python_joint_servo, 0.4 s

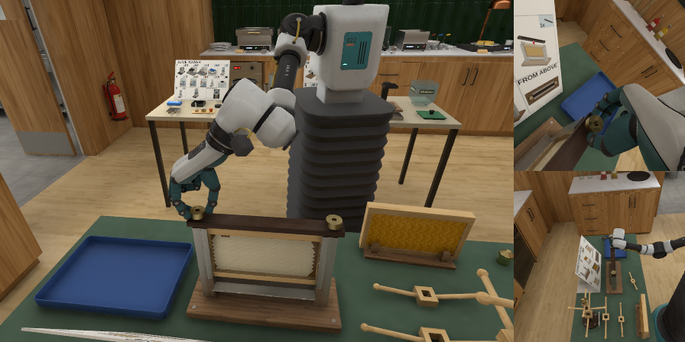R joints 48 17 67 -25 -104 67, 549 -475 251, 0 0 -100, 5 -100 0, 24, tips 15 26 124, 24 67 126, 6 64 125, -10 40 66, -21 39 59. Torso joints 414. Base. Camera 1013 -396 599, -86 7 -50, 9 100 -2
arm.servo_j([0.830, 0.299, 1.169, -0.434, -1.811, 1.165])
arm.gripper.move(0.024)
arm.move_thumb(0.015, 0.026, 0.124)
arm.move_index(0.024, 0.067, 0.126)
arm.move_middle(0.006, 0.064, 0.125)
arm.move_ring(-0.010, 0.040, 0.066)
arm.move_little(-0.021, 0.039, 0.059)
torso.move(0.414)
base.move(0.000, 0.000, 0.000)

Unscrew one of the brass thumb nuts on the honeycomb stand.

arm.servo_j([0.611, 0.520, 1.544, 0.163, -1.597, 0.484])
arm.gripper.move(0.007)
arm.move_thumb(0.016, 0.044, 0.120)
arm.move_index(0.022, 0.056, 0.123)
arm.move_middle(0.006, 0.059, 0.122)
arm.move_ring(-0.010, 0.040, 0.061)
arm.move_little(-0.020, 0.040, 0.056)
